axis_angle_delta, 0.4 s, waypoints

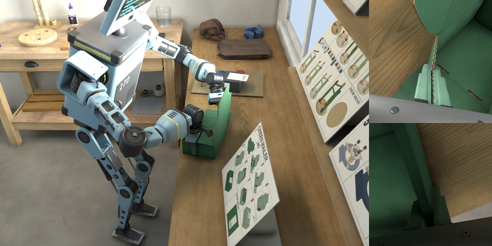R 468 -121 829, 1 0 -100, 1 -100 0, 9. L 527 160 856, 43 -69 -58, -84 -54 3, 2. Base. Camera 916 -1368 1938, -30 76 -58, 94 34 -4

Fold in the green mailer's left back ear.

right position: 0.0 -0.1 -0.7; rotation: -0.18 0.41 -0.89 1.6; gripper: 0.0
left position: -1.5 -1.2 -0.1; rotation: 0.00 0.05 1.00 16.3; gripper: 3.0
base: 0.0 0.0 0.0
